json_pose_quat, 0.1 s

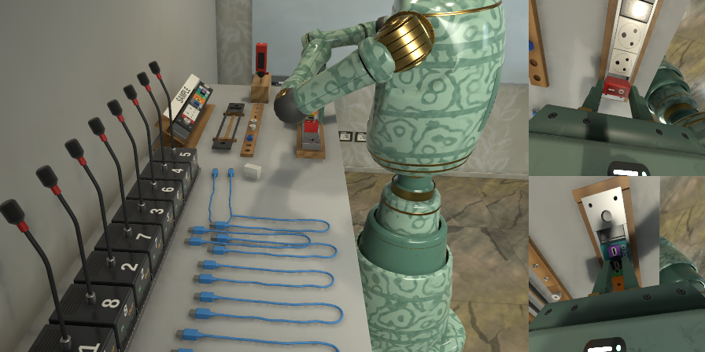R 417 -286 878, 0 0 -100, -95 -31 0, 19. L 340 -45 901, 1 0 -100, -95 -31 -1, 44. Base. Camera -71 1377 1474, 33 -82 -47, -93 -38 1
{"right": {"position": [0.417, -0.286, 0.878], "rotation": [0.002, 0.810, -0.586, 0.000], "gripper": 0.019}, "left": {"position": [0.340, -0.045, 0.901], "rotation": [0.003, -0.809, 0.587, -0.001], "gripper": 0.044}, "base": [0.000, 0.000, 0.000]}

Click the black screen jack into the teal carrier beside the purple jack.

{"right": {"position": [0.417, -0.286, 0.876], "rotation": [0.002, 0.810, -0.587, -0.001], "gripper": 0.000}, "left": {"position": [0.341, -0.045, 0.900], "gripper": 0.034}}
